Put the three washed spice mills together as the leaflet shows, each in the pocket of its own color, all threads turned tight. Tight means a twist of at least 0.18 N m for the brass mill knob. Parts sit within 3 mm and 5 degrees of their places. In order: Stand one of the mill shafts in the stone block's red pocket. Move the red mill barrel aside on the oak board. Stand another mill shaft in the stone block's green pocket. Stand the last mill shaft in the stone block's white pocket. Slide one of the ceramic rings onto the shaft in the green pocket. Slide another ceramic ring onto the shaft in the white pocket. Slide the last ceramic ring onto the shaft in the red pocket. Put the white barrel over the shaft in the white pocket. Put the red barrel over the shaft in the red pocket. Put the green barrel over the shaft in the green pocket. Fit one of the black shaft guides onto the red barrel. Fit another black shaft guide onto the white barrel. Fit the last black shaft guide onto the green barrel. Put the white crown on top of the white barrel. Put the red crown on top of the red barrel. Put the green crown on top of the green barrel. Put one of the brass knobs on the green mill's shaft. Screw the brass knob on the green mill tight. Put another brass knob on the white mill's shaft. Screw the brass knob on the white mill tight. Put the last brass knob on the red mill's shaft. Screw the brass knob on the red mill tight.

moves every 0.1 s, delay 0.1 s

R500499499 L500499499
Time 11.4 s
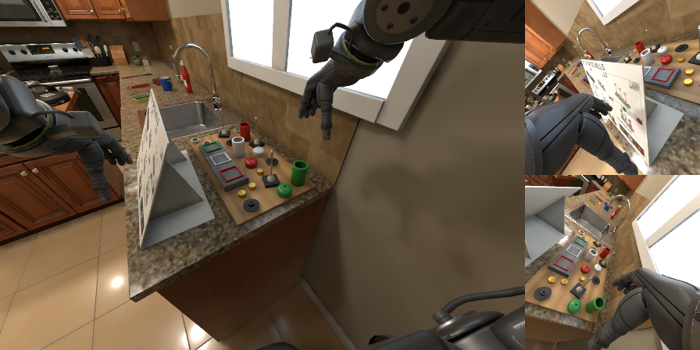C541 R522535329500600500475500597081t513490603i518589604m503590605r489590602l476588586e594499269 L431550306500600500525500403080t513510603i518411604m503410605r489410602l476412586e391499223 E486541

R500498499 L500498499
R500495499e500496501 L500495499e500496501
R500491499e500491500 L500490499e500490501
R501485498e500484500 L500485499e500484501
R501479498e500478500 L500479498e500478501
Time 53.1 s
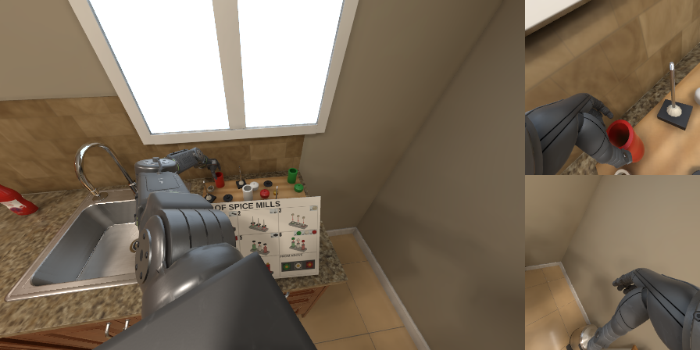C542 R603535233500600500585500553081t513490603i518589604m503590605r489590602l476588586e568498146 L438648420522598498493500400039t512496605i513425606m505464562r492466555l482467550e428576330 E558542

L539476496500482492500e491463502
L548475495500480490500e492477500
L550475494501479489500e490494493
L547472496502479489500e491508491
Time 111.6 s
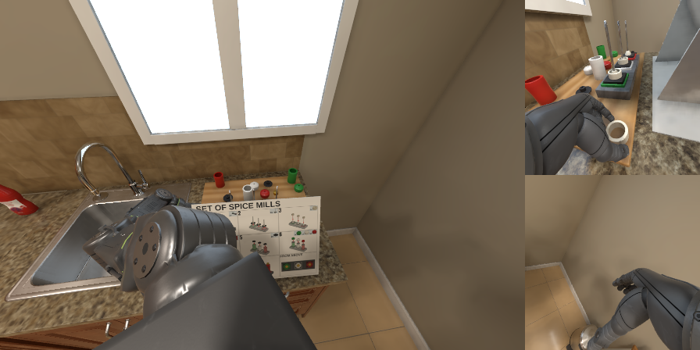C542 R603535233500600500585500553081t513490603i518589604m503590605r489590602l476588586e569498146 L431667358534588466429500430027t513488605i512433606m506463562r492467555l482468550e413596295 E558542

hold
L500499499
Lt500495500i500505500
hold
Lt500495500i500506500
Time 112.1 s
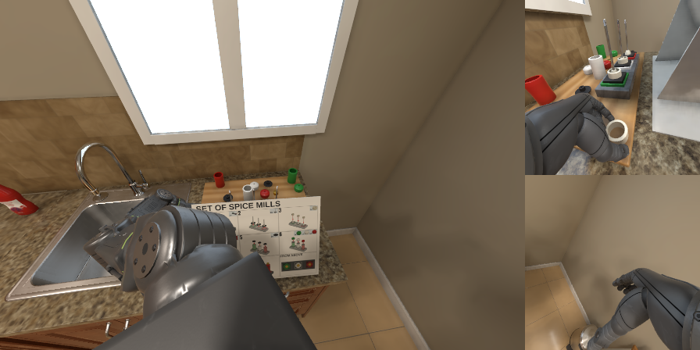C542 R603535233500600500585500553081t513490603i518589604m503590605r489590602l476588586e569498147 L431668358534588466429500430026t513487605i512434606m506463562r492467555l482468550e413596296 E558542

Lt500496500i500506500
Lt500496500i500504500
Lt500496499i501505499
Lt501490498i502510498m500500498r500499498l500499499
Lt501485497i502516496m500500497r500500497l501500498
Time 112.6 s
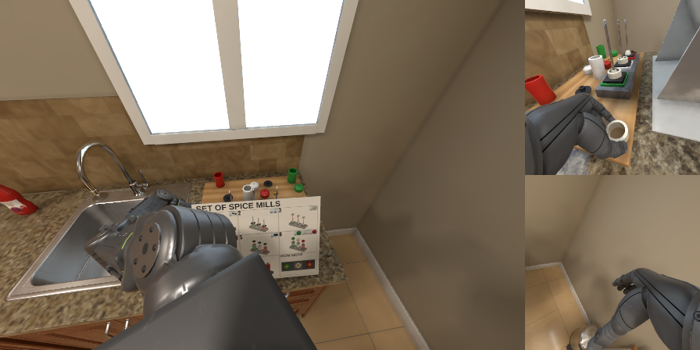C542 R603535233500600500585500553081t513490603i518589604m503590605r489590602l476588586e569498147 L431668358534588466429500430019t513483605i512439606m506463562r492467555l482468550e413596295 E558542

Lt501485497
Lt501484497i501516496m500500497r500500498l501500498
Lt501484496i502516496r500500498l501500498
Lm500500497r500500498
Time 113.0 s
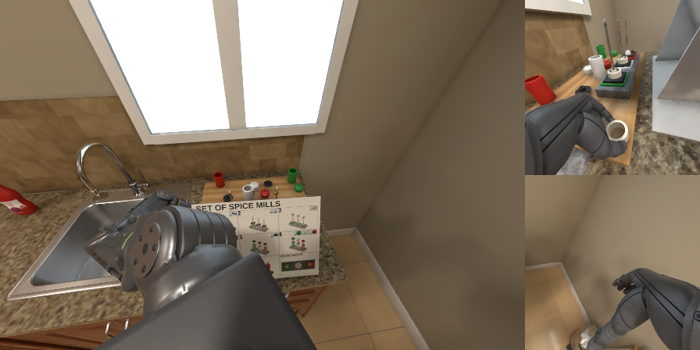C542 R603535233500600500585500553081t513490603i518589604m503590605r489590602l476588586e569498146 L431668358534588466429500430018t513482605i512440605m506463559r492466552l483467548e413596295 E558542

Lr500500498l500500498
hold
L500498499m500500498r500500498l500500498
L500491499
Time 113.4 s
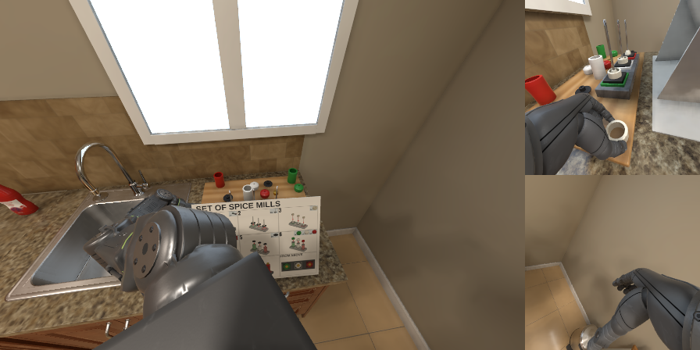C542 R603535233500600500585500553081t513490603i518589604m503590605r489590602l476588586e569498147 L431668358534588466429500430018t512482604i512440605m506463556r492466550l482467545e413596295 E558542

L500480499
L500463499m500499498r500499499l500499499
L500448499
L502436499e476466485
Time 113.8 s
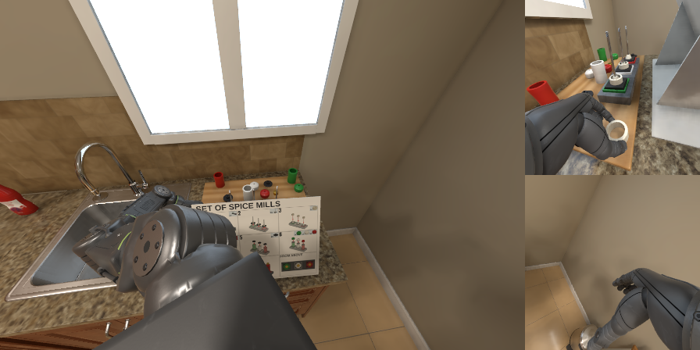C542 R603535233500600500585500553081t513490603i518589604m503590605r489590602l476588586e569498146 L431661358534588466429500430018t512482604i512440605m506463554r492466548l482467544e411594293 E558542

L505430500
L513430502500503499500r499499499l500499500
L524433505499506499500e491479499
L539443508499510499500
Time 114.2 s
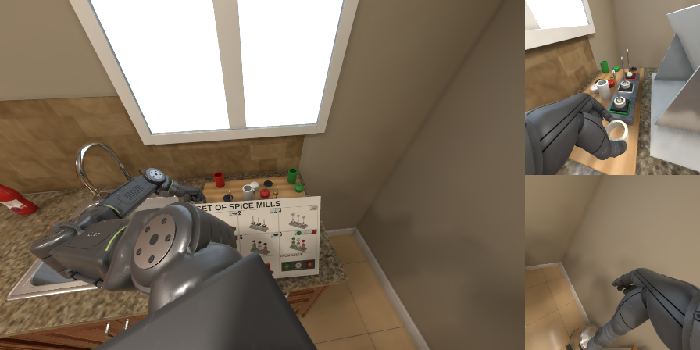C542 R603535233500600500585500553081t513490603i518589604m503590605r489590602l476588586e569498147 L433639359533588466428500431018t512482604i512440605m506462553r492465548l482466543e404583289 E558542

L552455512499513499500
L562469515500515499500
L568480516500516499500
L571488517500517500500e518496548
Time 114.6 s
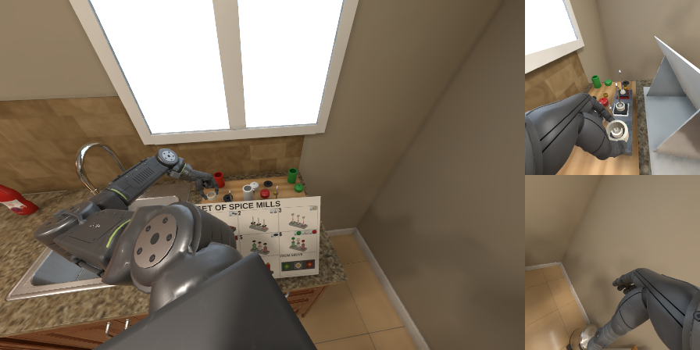C542 R603535233500600500585500553081t513490603i518589604m503590605r489590602l476588586e569498147 L449626363528588461419500441018t512482604i512440605m506462553r491465547l482465543e404579294 E558542

L573491517500518500500e523494552
L573492516500518499500e527491554
L573492516500517499500e532488555
L573493516500517499500e538484557
